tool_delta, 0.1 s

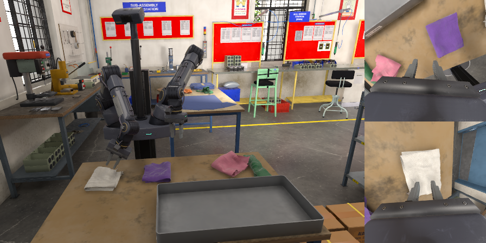R -368 568 1050, -50 86 0, -86 -50 1, 29. L -40 455 1134, 1 100 -9, -89 5 45, 40. Base. Camera 665, -1 32 95, 100 3 0

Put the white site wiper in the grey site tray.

R499520506515500500500 L502502519498498488500 B500500500
